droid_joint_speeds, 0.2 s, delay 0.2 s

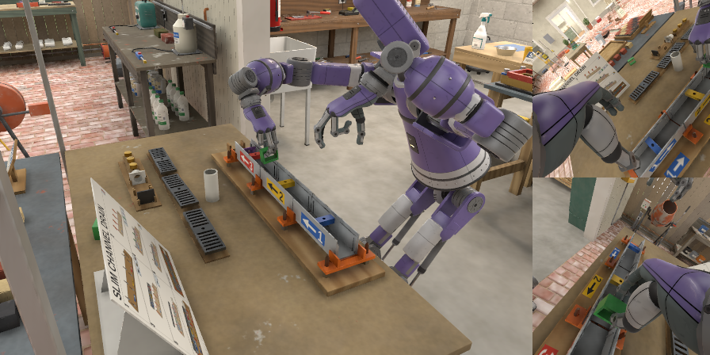R joints 124 17 -88 56 127 -82 -59, 563 0 168, -11 -2 -99, -17 99 0, 19, tips 15 29 124, 24 63 125, 6 64 125, -10 42 56. L joints 148 74 -84 106 93 -87 24, 477 324 318, 0 0 -100, -98 17 0, 78, tips 15 0 124, 24 -93 125, 6 -93 125, -10 -40 66. Torso joints 400. Base. Camera 908 1190 728, -24 -85 -47, -96 27 0

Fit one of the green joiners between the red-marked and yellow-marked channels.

[0.04, 0.13, 0.03, 0.24, -0.04, 0.17, 0.12, 0.95, 0.000, 0.000, 0.000, 0.000, 0.000, 0.000, 0.000, 0.000, 0.000, 0.000, 0.000, 0.000, 0.07, -0.04, 0.07, -0.06, 0.03, -0.09, -0.01, 0.18, 0.000, 0.000, 0.000, 0.000, 0.000, 0.000, 0.000, 0.000, 0.000, 0.000, 0.000, 0.000, -0.033, 0.000, 0.000, 0.00]
